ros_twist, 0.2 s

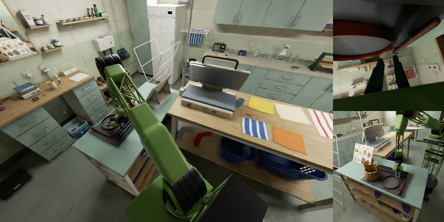R 915 82 68, 61 57 -55, -69 73 0, 23. Base. Camera 3 142 952, 54 -47 -69, -66 -75 0

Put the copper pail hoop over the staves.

twist: {linear: {x: -0.029, y: 0.091, z: -0.054}, angular: {x: 0.02, y: -0.01, z: -0.02}}
gripper: {position: 0.023}
cmd_vel: {linear: {x: 0.000, y: 0.000}, angular: {z: 0.00}}
